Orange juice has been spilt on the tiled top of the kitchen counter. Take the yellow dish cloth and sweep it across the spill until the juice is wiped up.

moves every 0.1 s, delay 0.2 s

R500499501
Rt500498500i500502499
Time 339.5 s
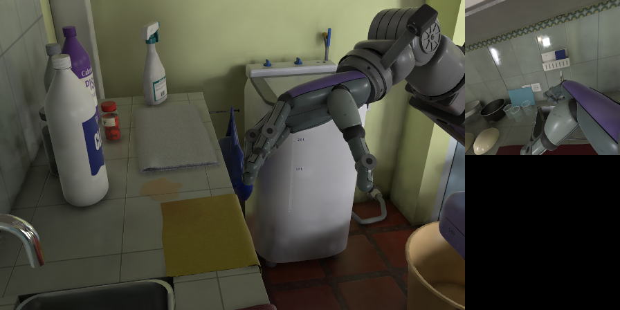C529 R518560348488559420401490507093t515490622i521603619m504605623r487605619l472601598e569551398

Rt500491498i500510495m500506497r500503499
Rt499482493i500518490m500513492r500506497l499506496
Rt499478487i500521484m500519487r500519488l499511492
Rt501482485i500517485m500518486r500520485l498517485
Rt499491491i500509491r500516487l498515485
Rt501497495i500504495m500508493r500506493
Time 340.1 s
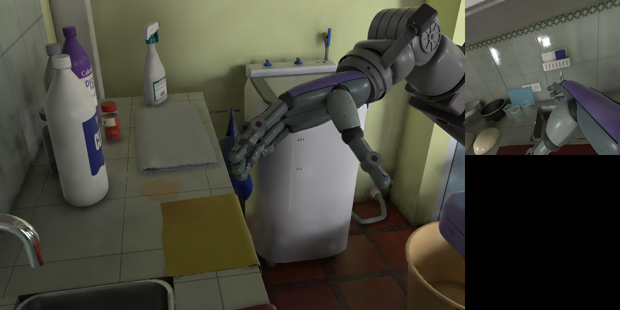C529 R518560348488559420401490507093t514469613i521624607m504621613r487619612l471610593e569551398

Rt500499498m500504496r500505494l499504494
Ri500498500m500500499r500502498
R498503508501502499500t500503502i500493506m500494505r500496504l501496505
R495509517502504497500t500504503i500495505m500495505r500497504
R491515527504507496500t500505503i500496504m500496504r500495504
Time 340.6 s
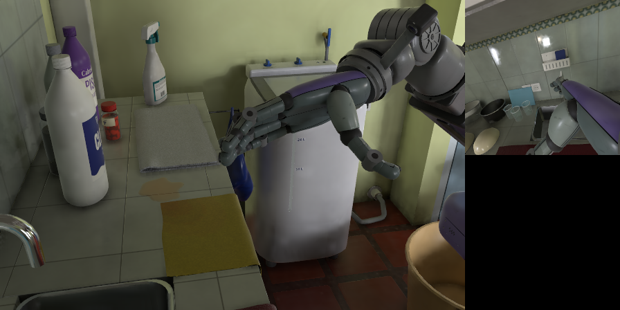C529 R517560348488559420401490507093t515463605i521629600m504630604r487631601l469622579e569551398

R487521536506510494500t500505503i500496504m500496504r500495504l501498502
R484524542506512493500t500505503i500496503r500496503
R484526543507512492500t500503502m500499501
R484527543508512492500t500509506i500494503m500496502
R484527542508513492500t500501501i500499500m500499500
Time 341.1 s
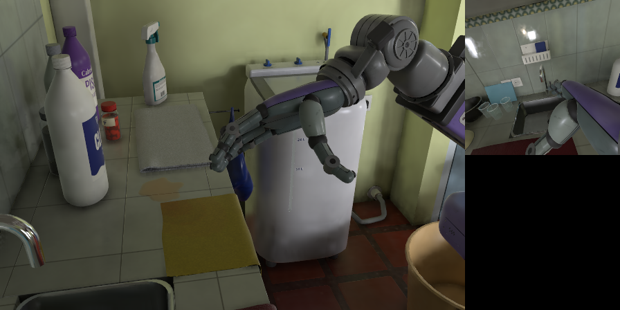C529 R511571365482567428403499523093t515470610i521621608m504623611r487623608l470617585e567554405

R484527542508513493500t500499500i500501499
R484527541508513492500t500497499
R484528541508513492500
R484529540508514492500i500501500
R484530540509514491500
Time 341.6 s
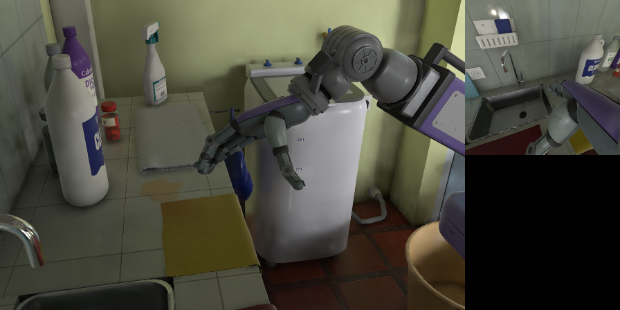C529 R502586388478578442411509545093t515472612i521620608m504622611r487623608l470617585e561559413

R484530539509514491500
R484530539509514491500
R485531538509514491500
R486531536509514492500
R486531534509515492500
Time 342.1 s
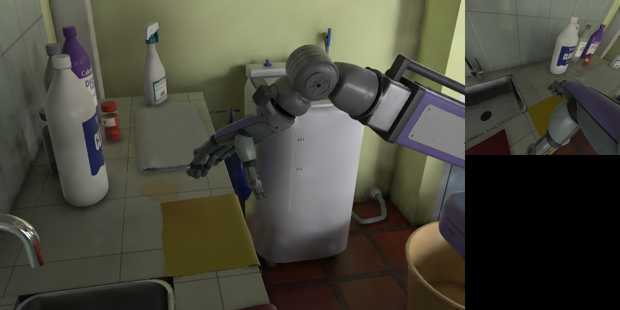C529 R494603409480589459427514567093t515472612i521621608m504622611r487623608l470617585e550566417

R486531533509515491500
R487531531509514491500
R488531528509514491500
R488531527509515491500
R489531524509514491500
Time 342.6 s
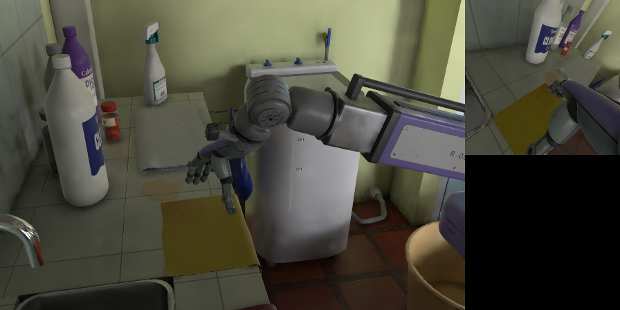C529 R487620427486597478449512585093t515472612i521621608m504622611r487623608l470617585e536575420

R490531522509514491500
R492529518508513492500
R494525513507511493500
R496519508505509495500
R497514504504507496500
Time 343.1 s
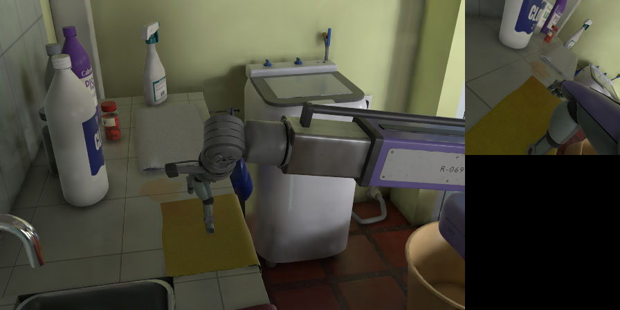C529 R482637439498600494473505596093t515472612i521621608m504622611r487623608l470617585e519588420

R499508503
R500503501501501499500
hold
hold
hold
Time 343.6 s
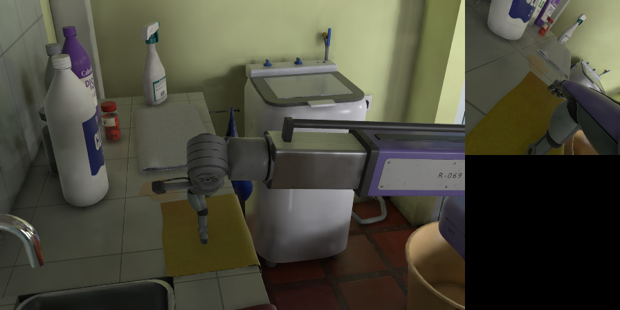C529 R481643441503600499482501598093t515472612i521621608m504622611r487623608l470617585e513595418

hold
R501499501
R501498501
R501498501
hold
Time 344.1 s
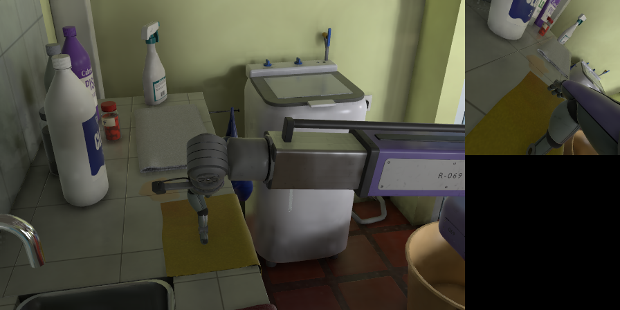C529 R481643441503600500482501598093t515472612i521621608m504622611r487623608l470617585e513595418

hold
R501500501
R501502501
R501504501
R500505500
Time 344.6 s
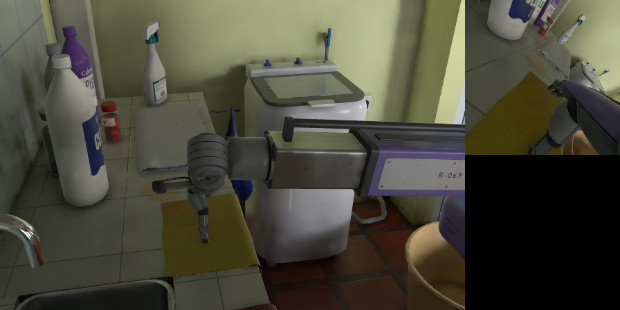C529 R481643441503600500482501598093t515472612i521621608m504622611r487623608l470617585e513594418

R500505500
R501505501
R501505501
R501505501
R500505500
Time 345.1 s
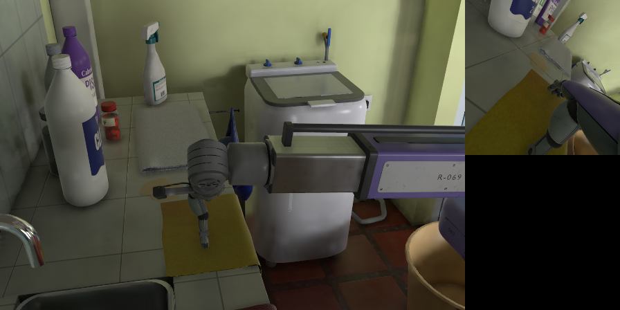C529 R481646441503600500482501598093t515472612i521621608m504622611r487623608l470617585e513597418

R500505500
R501505501
R501505501
R501505501
R501499500
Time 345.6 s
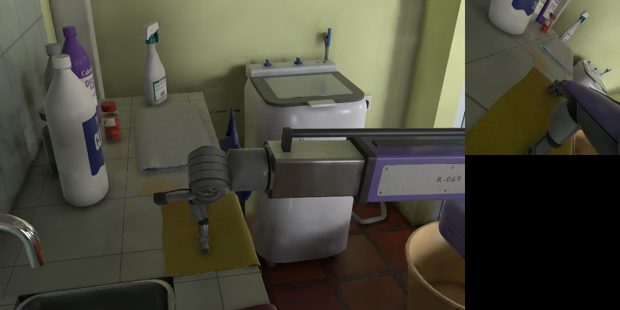C529 R481649441503600499482501598093t515471612i521621608m504622611r487623608l470617585e513599418

hold
hold
hold
hold
hold
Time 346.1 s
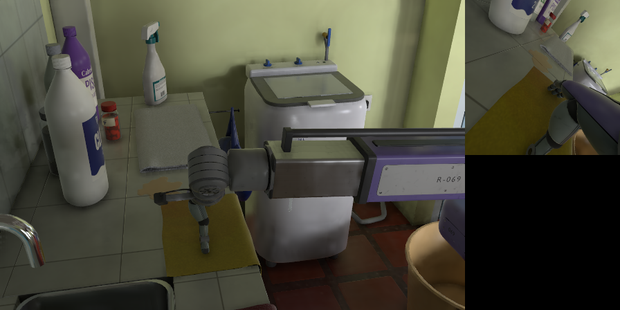C529 R481649441503600499482501598093t515471612i521621608m504622611r487623608l470617585e513599418

Rt490501502i501495504m500495505r499495504l496495505
Rt488506505m500492505r499487507l498496504
Rt488512507i502495504m499488505r498486506l497496504
Rt490516507i502495504m498490505r497486506l496496504
Rt495524508i504495504m498493505r496487504l494492506
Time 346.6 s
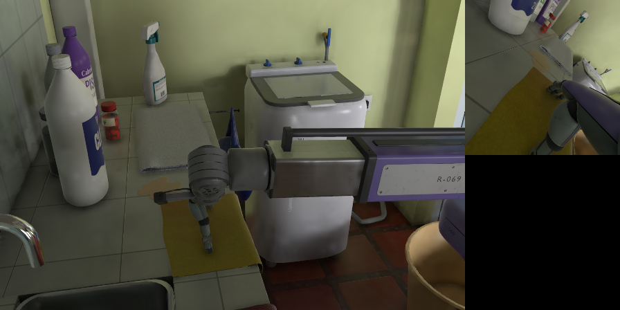C529 R481648441503600500482501598093t506472614i522617611m504620614r486614613l468613589e513599418

Rt500539509i503495503m498493504r497489504l494494504
Rt504537508i501494503m499491504r499488503l494494504
Rt505534506i500494503m499489504r500489503l494494504
Rt502534504i500494503m500489504r501489502l494494503
Rt503522504i499493503m500489504r501489502l497492504
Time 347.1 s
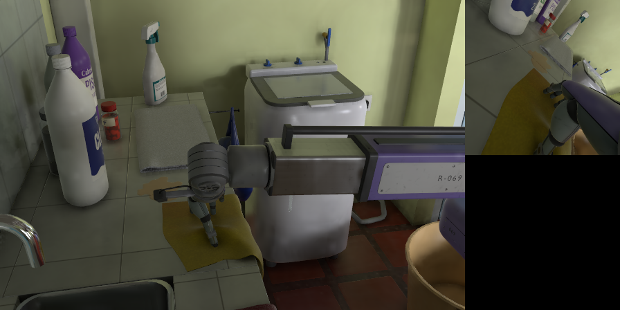C529 R481647441504600499482502598093t495496621i526609617m502614618r482595619l459605596e513598418

Rt506511503i499490503m500489503r502489501l500492504
Rt509506503i499488503m500489503r502489501l502493504
Rt510508503i499488503m501488503r502489500l503494503
Rt509502502m501489503r501489500l503495503
Rt506488498i499491502m501489503r501489499l503494503
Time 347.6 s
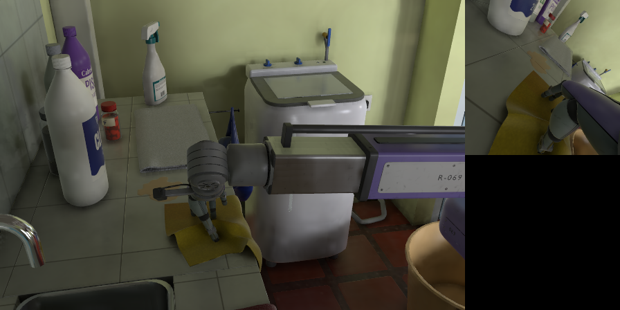C529 R481646441504600499482501598081t492506623i525598621m501606621r485578622l456593602e512598418

Rt508497499i499488502m500488502r501490499l503494502
R499509499t509510501i499487502m500488502r502490498l503493502
Rt510526503i499487501m501488502r502490498l503494502
Rt510527503i499486501m501488502l502495501
Rt510524503i499487501m501488502l502495501
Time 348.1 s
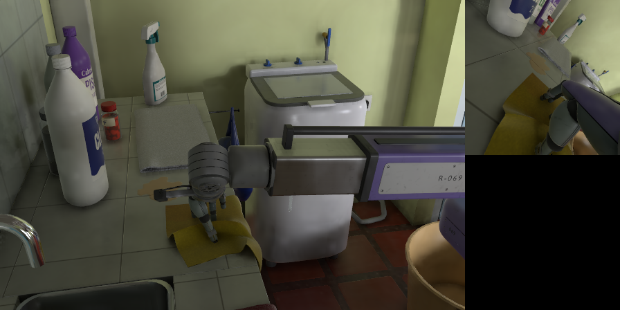C529 R481646441504600501481499598079t495502621i524590623m501601623r487561620l461583606e513598418

Rt515528501m501488501l502495501
Rt519528500i499490500m501488501l502495501
Rt520527499i499486499m501488501l502495501
Rt520526498i499486499m501489501l502495501
Rt517520497i499490499m501489501l502495501
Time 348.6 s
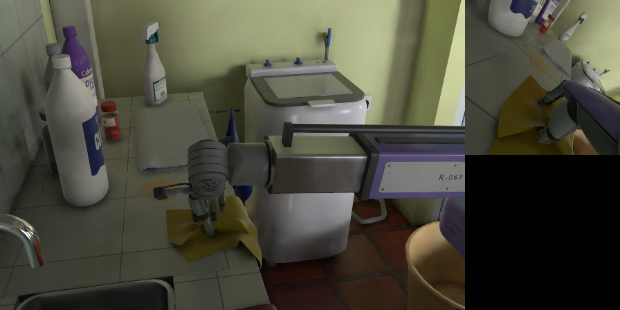C529 R481645441504600499482501598045t500524624i523574624m502593624r488556619l465575608e512597418

Rt512510498i499491499m501489501l503493500
R499512500t506499499i499488497m501489501l504492500
Rt498497498m501489500l503493500
Rt503498500i499498500m502507498r500498500l504493499
R499510500t504508497i499498500m502505498r500516500l503511499
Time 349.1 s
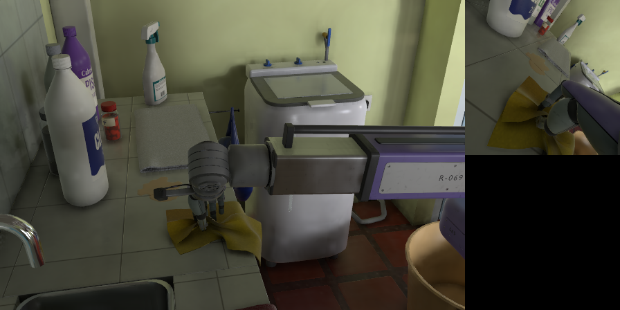C529 R481645441504600502482499598018t512540622i522559622m502588625r488556619l469565608e512598418

R499508502t506521491i499491497m502500499r500518500
R498506504t508530483i499483494m501493500
R498505504t507530482i499482493m501492500r500505500l500503500
Rt506527484
hold
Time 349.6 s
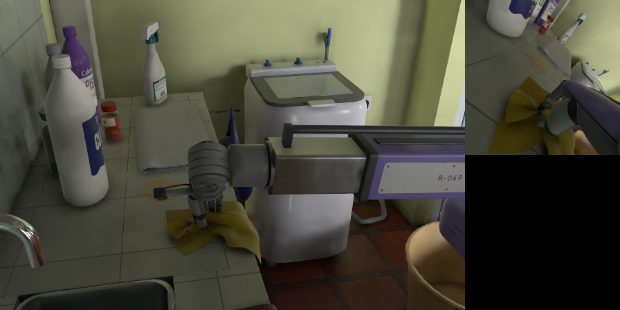C529 R481646442503600501482500598012t513546619i522559622m503589623r488572619l472574607e513598418

Rr500499500l500499500
hold
hold
hold
hold
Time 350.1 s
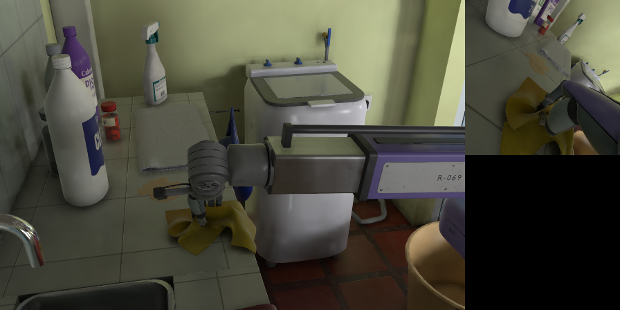C529 R481646442503600501482500598009t512550618i523559622m503588622r488572620l472573608e512598419

hold
hold
hold
hold
R497495502498501503500
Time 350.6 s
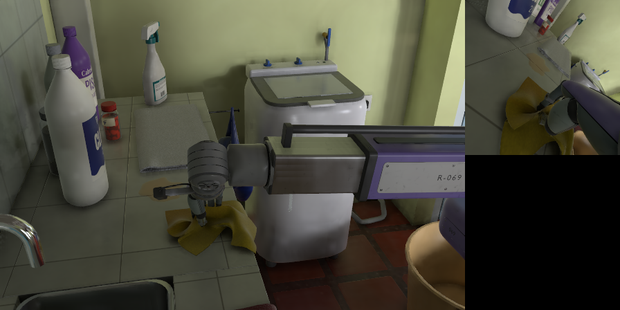C529 R481646442503600501482500598009t512550618i523559622m503588622r488572620l472573608e512598419

R493485504498502507500
R485479510498503512500i496481493m500497500r500499500l500499500
R477480516498504515500i496480493
R471485520498505517500t510521487r500498500
R467491522498506518500t512522487i500478492m500498500r500498500l500499500
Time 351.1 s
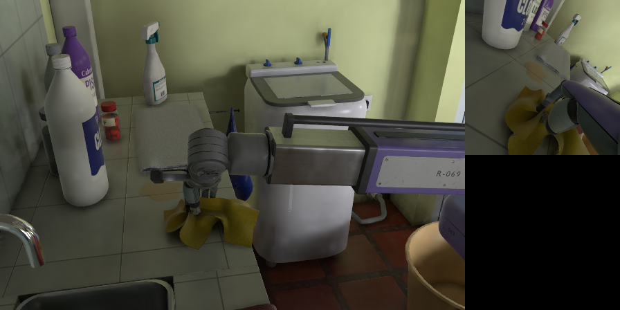C529 R475640445491600499485500599004t508552617i521560622m504583623r488572620l472573608e513594421

R466496522499506518500i501478492
R467501522499505518500l500499500
R469506520499505518500r500499500l500499500
R472510518499505518500t511522486i498477491m500499499r500498500l500498500
R480514513499504515500t511522486i498477491m500498499
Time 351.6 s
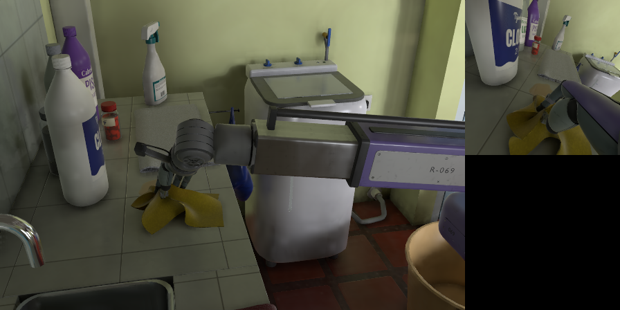C529 R457637456461592498495500600002t509554617i522560622m504581623r488570620l472572608e507594430

R490514507499503511500t510521487i495478491m500497499r500497500l500497500
R497509503t511520488i495480491m500496499r500495500l500496500
R500503501500501502500m500497500
Rt513519489
hold
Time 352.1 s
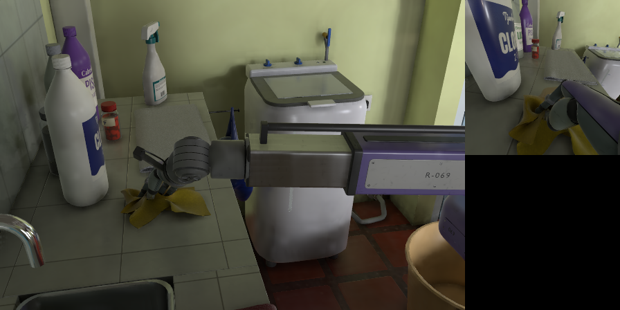C529 R448642461444583500501501600000t506560614i523553621m504579622r488567620l473568608e504603434

Rt513519488m501496499r500496499l499498500
Ri497480491
R500500501l499497500
R499501509r500492498
R497501520501501501500
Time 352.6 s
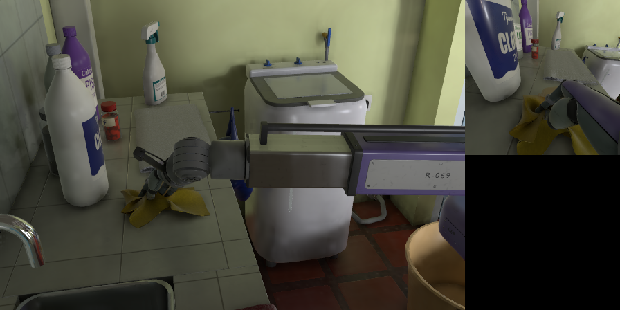C529 R448642461444583500501501600000t506560615i522554621m504580622r488567620l473568608e504603434

R495500532
R493501541
R493501545500500501500t513518489i498480491
R494501546500500502500
R499502539t514519488
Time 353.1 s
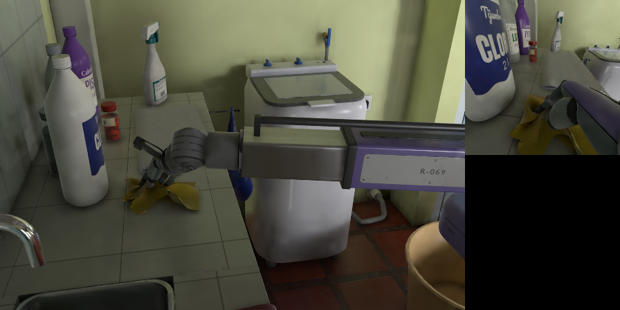C529 R446643475443582501502500600000t505560615i522554621m504580622r487566620l472565608e502604443

R505502529
R512502516
R517502505
R517502490500501499500
R515502476500501498500
